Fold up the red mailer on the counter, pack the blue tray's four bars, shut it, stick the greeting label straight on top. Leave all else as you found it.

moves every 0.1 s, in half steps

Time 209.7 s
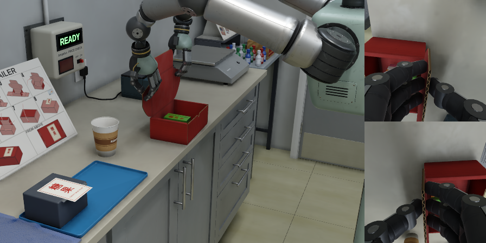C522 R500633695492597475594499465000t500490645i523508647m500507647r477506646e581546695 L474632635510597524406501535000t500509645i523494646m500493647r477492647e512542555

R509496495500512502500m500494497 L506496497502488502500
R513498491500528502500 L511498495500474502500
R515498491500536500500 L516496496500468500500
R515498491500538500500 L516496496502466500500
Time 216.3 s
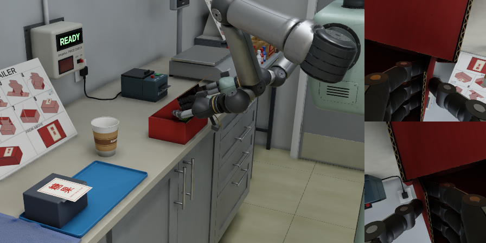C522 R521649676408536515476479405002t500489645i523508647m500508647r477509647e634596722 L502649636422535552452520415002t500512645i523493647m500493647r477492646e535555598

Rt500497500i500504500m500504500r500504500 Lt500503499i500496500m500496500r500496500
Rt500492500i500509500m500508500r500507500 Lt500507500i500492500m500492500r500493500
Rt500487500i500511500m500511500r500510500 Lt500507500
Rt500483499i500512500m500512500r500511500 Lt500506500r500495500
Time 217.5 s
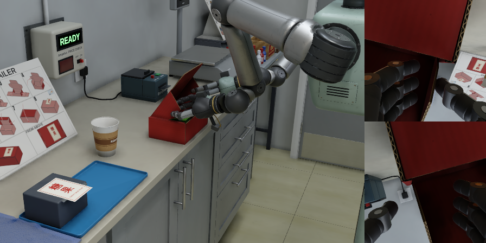C522 R520649676408536515476479405071t500455645i523544647m500544647r477544647e634596722 L502649636422535552452520415018t500520645i523484647m500484647r477484646e535555598

Rt500487500i500511500m500511500r500511500 Lt500498500
Rt500488500i500512500m500512500r500512500
Rt500489501i500512500m500512500r500512500
Rt500489501i500511500m500512500r500511500
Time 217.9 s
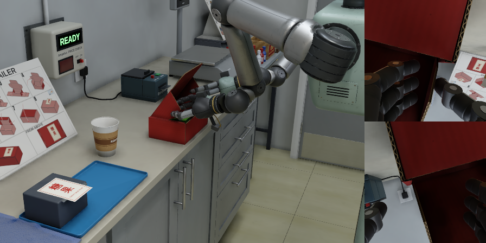C522 R520649676408536515476479405100t500441645i523558647m500558647r477558647e634596722 L502649636422535552452520415017t500519645i523484647m500484647r477484646e535555598

Rt500490501i500511500m500511500r500510500
Rt500487499i500511499m500511499r500507500 Lt500498499
Rt500491500i500507500m500507500r500509500
Ri500505500m500504500
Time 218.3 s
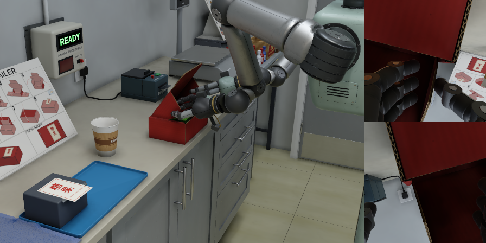C522 R520649676408536515476479405125t500429645i523571647m500571647r477569647e634596722 L502649636422535552452520415017t500519645i523484647m500484647r477484646e535555598

Rt500497500
hold
R509496495498498496500 L507498493498500496500e489490487
R527492488496498484500 L524490480494500483500e466458455
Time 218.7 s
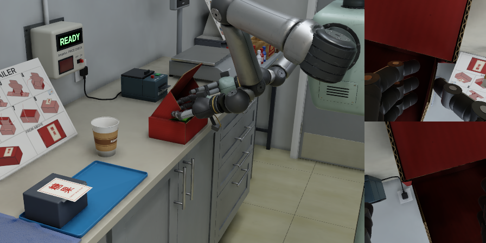C522 R521649676408537514477478405126t500424645i523574647m500574647r477574647e635595722 L502649635423536552452520415016t500518645i523484647m500484647r477484646e534554597

R542484486492496473500e535438515 L535482467488500473500e446428417
R547478492496492474500e543430514 L530476461489506467500e443406382
R546478502502488478500 L518480459491512467500e443406356
R533482509507482489500 L505482464497516472500e441434336
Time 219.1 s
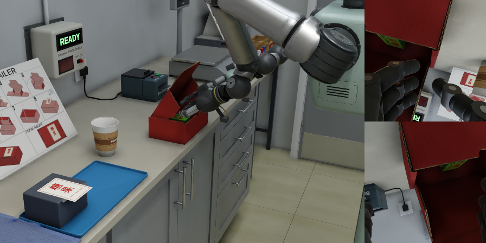C522 R530645674415553508479480404126t500424645i523574647m500574647r477574647e644583725 L508646628435556551453524415016t500518644i523484647m500484647r477484646e523536574

R523488512513480495500 L495484471500518476500e442466324
R517488512514478499500 L486484475502520478500e456486329
R517486514516476501500 L482484474504522478500e469504334
R518486518520474504500 L476486476506524476500e476530329
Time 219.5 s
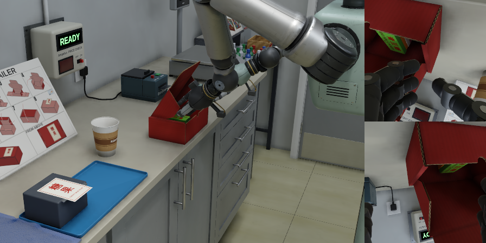C522 R535642678415553500495491401126t500424645i523574647m500574647r477574647e655579724 L505642623452564560446532422016t500518644i523484647m500484647r477484646e513532539

R518484520522470504500 L468486477506526474500e485546336
R516482522524466504500 L458488476507526472500e497552359
R518476526529460507500 L443496489507524467500e499556401
R519470530533454507500 L427504503504520460500e491562447
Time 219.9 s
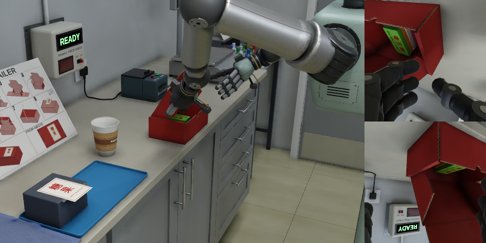C522 R538638682415551487521511403126t500424645i523574647m500574647r477574647e666577722 L496640620478568570441548434016t500518644i523484647m500484647r477484646e511542510

R511458529536454505500 L416512520500514458500e478568496
R498448524536458503500 L410520534498510456500e471570533
R485438515536466499500 L414524540496506457500e468572565
R475426508536470497500 L416524542496504459500
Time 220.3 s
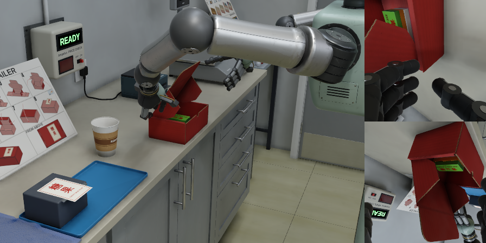C522 R538628687420554475549536421126t500424645i523574647m500574647r477574647e670574721 L477644627507572569454564438016t500518644i523484647m500484647r477484646e506557515

R464416501537474495500 L429526550499502466500
R454408494539478494500 L444532559498502476500
R445414483535482489500 L468540567499500488500
R436424472534486483500 L489544573
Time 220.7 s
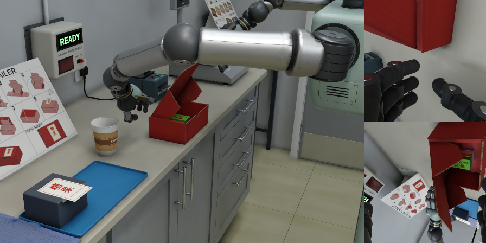C522 R529610687427565478564552443126t500424645i523574647m500574647r477574647e653567724 L465652640522570567466571438016t500518644i523484647m500484647r477484646e503570538

R428442459530492477500e344420493 L506538567
R421454446527496470500e326404468 L519530556
R418468436527498468500e323398439 L526526545
R418480428525502468500e331408416 L530520539
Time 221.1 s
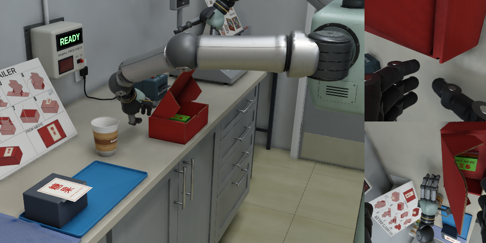C522 R512601678443582490577548458126t500424645i523574647m500574647r477574647e618547718 L468660654522570568467571438016t500518644i523484647m500484647r477484646e505577550

R421492422525504474500e343418395 L532512525
R425504417526506478500e365420375 L531504511
R434514415528508485500e384430361 L518498502
R440518416527508490500e401448356
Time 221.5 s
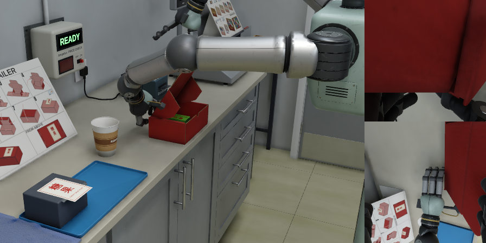C522 R497601664458591506583541462126t500424645i523574647m500574647r477574647e588530692 L474662658522570568467571438016t500518644i523484647m500484647r477484646e505578551

R463514444516504496500e439472402
R488504481
R504500502
R507500507500500502500
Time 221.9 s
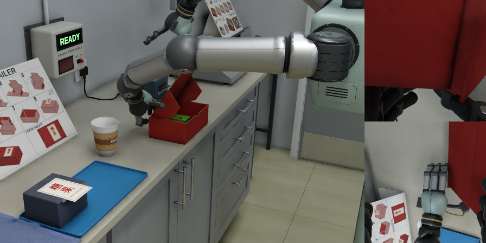C522 R490604654461591516584542464126t500424645i523574647m500574647r477574647e581526680 L474661657522570568467571438016t500518644i523484647m500484647r477484646e505577551

hold
Rt500491495
Rt500485491
Rt500485490
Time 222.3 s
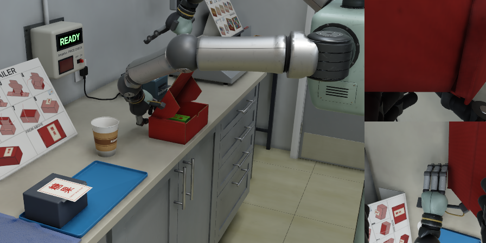C522 R490604655461591517583542464126t500420643i523574647m500574647r477574647e581526680 L474661658522570568466571438016t500518644i523484647m500484647r477484646e505577551

Rt500487491
Rt500492494
Rt500496497
hold
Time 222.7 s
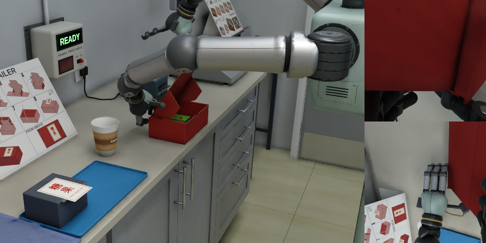C522 R490604655461591516583542464126t500406634i523574647m500574647r477574647e581526680 L474661658522570568467571438016t500518644i523484647m500484647r477484646e505577551

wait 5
R502498502
hold
hold
hold
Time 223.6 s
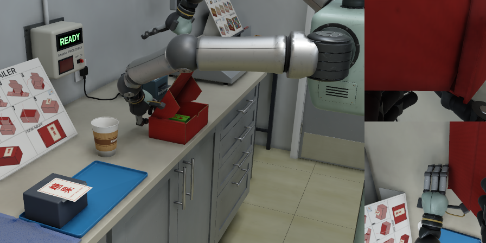C522 R490604655461591516583542464126t500406633i523574647m500574647r477574647e581526680 L474661658522570568467571438016t500518644i523484647m500484647r477484646e505577551

R529522493500502498500
R554546485500504498500
R560554480
R556556477498500498500r500500499
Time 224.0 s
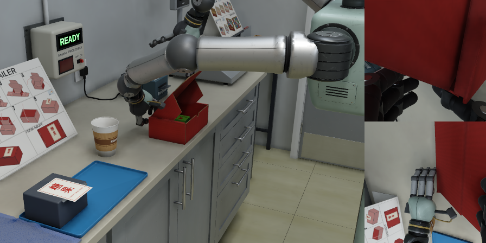C522 R498612652462591517583542463126t500406633i523574647m500574647r477574647e582528684 L474661658522570568467571438016t500518644i523484647m500484647r477484646e505577551

R550560477498500496500r500502499
R546564480498500496500i500500499r500502499
R540568482i500501498m500501499r500501499e487528507
R536572483498500496500i500501499r500502499e484530502
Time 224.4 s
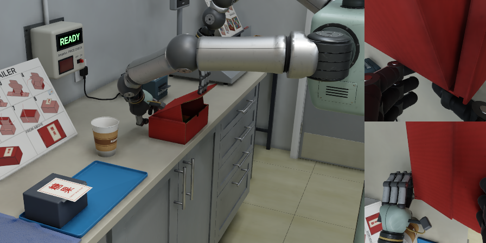C522 R508626648464592516584540462126t500406633i523573646m500573647r477573647e581533687 L474661658522570568467571438016t500518644i523484647m500484647r477484646e505577551

R529574487i500501500m500502499
R525578490498500498500m500503499r500504499
R517576494498500498500m500502500
R512574497498500496500m500500501
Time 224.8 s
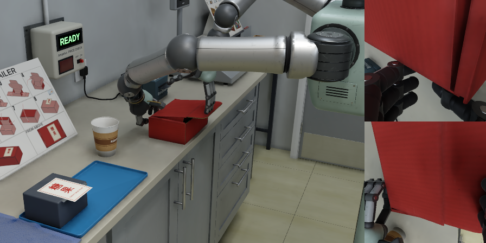C522 R513643645466593515585537462126t500406633i523574646m500576646r477575646e576542687 L474661658522570568467571438016t500518644i523484647m500484647r477484646e505577551

R508566499r500501500
R504556498500498498500m500498501r500498501
R502548500m500500499r500497501e484530495 L504498498
R500544502500500500500i500499501m500502498r500495501e488528497
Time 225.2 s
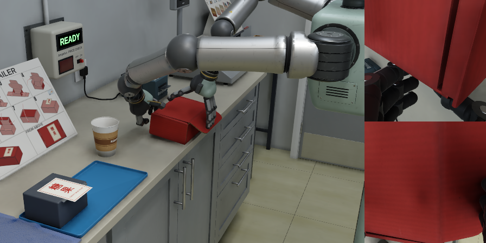C522 R514656645469594514586534462126t500406633i523575646m500575646r477576646e573550687 L474661658522570568466571438016t500518644i523484647m500484647r477484646e505577551

R502542500500500502500i500498501e490526497
R500536502501500506500i500497502m500500499r500495502
R489516507i500496502m500498501r500495502
R479492510502500502500i500495502r500496502
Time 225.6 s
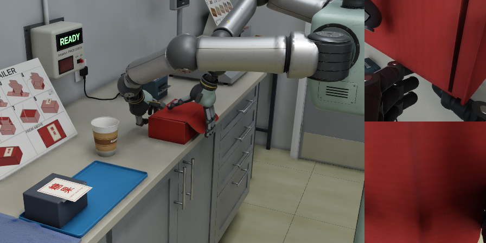C522 R514663645468594514586535462126t500405633i523576646m500576645r477574646e571554686 L473662658521570568467571438016t500518644i523484647m500484647r477484646e505578551

R475476512500500500500 L506498499500502500500
R475470512
R477466512500502500500 Li500499500
R479464510
